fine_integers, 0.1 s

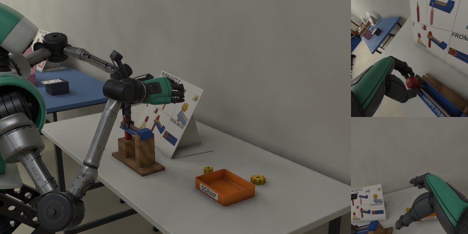R 478 -226 1130, 34 79 -51, 94 -25 24, 96, tips 15 -12 123, 21 106 124, 4 106 125, -13 107 122, -28 104 102. L 511 203 934, 1 1 -100, -26 -97 -1, 28, tips 16 -23 124, 25 -67 126, 6 -67 126, -10 -43 56, -22 -42 51. Base. Camera -16 -1459 1484, 38 87 -31, 91 -41 -2
47767,-22589,112995,-18130,-15920,-12463,9600,1493,-1202,12307,2112,10563,12425,394,10632,12533,-1255,10667,12163,-2813,10435,10223,51126,20325,93354,-31041,4041,-117,2837,1569,-2348,12441,2461,-6670,12617,603,-6700,12574,-1044,-4283,5588,-2206,-4201,5088,0,0,0

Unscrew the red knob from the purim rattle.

47733,-22515,113027,-18123,-15930,-12473,9600,1492,-1200,12307,2113,10562,12425,393,10631,12533,-1256,10666,12164,-2814,10435,10224,51154,20315,93416,-29923,9243,-141,3670,1569,-1748,12441,2461,-7270,12617,603,-7400,12574,-1044,-4183,5688,-2206,-4101,5188,0,3,-1
